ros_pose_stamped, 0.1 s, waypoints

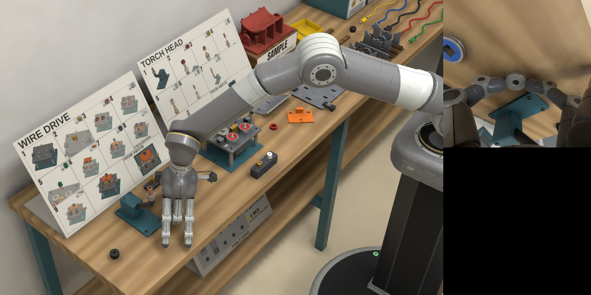R 518 -541 872, 10 -10 -99, 73 68 0, 29, tips 0 -29 158, 30 124 158, 0 23 159, -30 124 157. Base. Camera 1394 293 2221, -59 -45 -68, -61 79 0
pose: {position: {x: 0.5175, y: -0.5411, z: 0.8722}, orientation: {x: 0.397, y: 0.915, z: -0.026, w: 0.064}}
gripper: {position: 0.0287}
thumb: {thumb_x: 0.0000, thumb_y: -0.0292, thumb_z: 0.1578}
index: {index_x: 0.0303, index_y: 0.1238, index_z: 0.1579}
middle: {middle_x: 0.0000, middle_y: 0.0228, middle_z: 0.1594}
ring: {ring_x: -0.0303, ring_y: 0.1244, ring_z: 0.1571}
base: {forward: 0.0000, left: 0.0000, turn_left: 0.000}

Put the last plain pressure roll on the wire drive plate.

pose: {position: {x: 0.5174, y: -0.5412, z: 0.8721}, orientation: {x: 0.397, y: 0.915, z: -0.026, w: 0.064}}
gripper: {position: 0.0137}
thumb: {thumb_x: 0.0000, thumb_y: -0.0249, thumb_z: 0.1558}
index: {index_x: 0.0303, index_y: 0.1178, index_z: 0.1628}
middle: {middle_x: 0.0000, middle_y: 0.0158, middle_z: 0.1571}
ring: {ring_x: -0.0303, ring_y: 0.1188, ring_z: 0.1618}
base: {forward: -0.0003, left: 0.0000, turn_left: 0.000}
